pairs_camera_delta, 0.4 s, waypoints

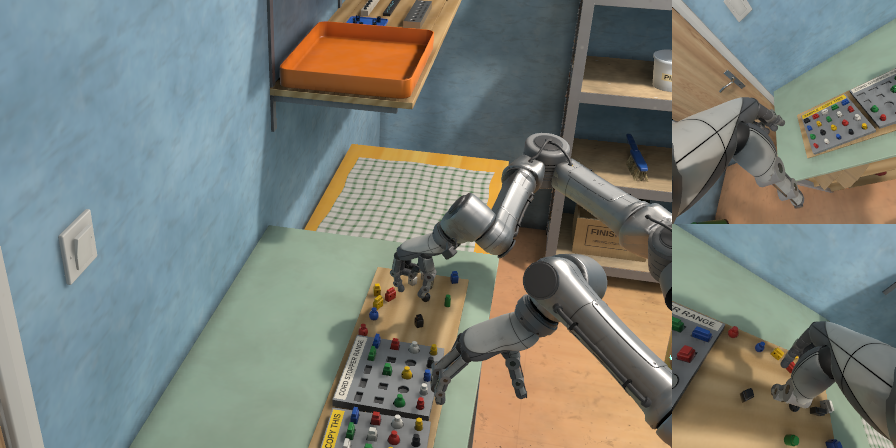R 164 142 1917, -2 87 49, -88 -25 41, 17, tips 15 28 134, 16 75 135, 6 47 80, -11 43 71. L 219 248 1340, 0 86 50, 100 1 -2, 104, tips 9 10 133, 25 -112 135, 6 -113 135, -11 -113 131. Base. Camera 1164, 1 -86 -50

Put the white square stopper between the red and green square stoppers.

R: position x=+18 y=-45 z=+116 rotation rx=+0.5 ry=+16.5 rz=+9.0 grip=+1 thumb thumb_x=+0 thumb_y=+0 thumb_z=+0 index index_x=+0 index_y=-1 index_z=+0 middle middle_x=+0 middle_y=+1 middle_z=+0 ring ring_x=+0 ring_y=+1 ring_z=+0 | L: position x=+0 y=+0 z=+0 | base forward=+0 left=+0 turn_left=+0.0
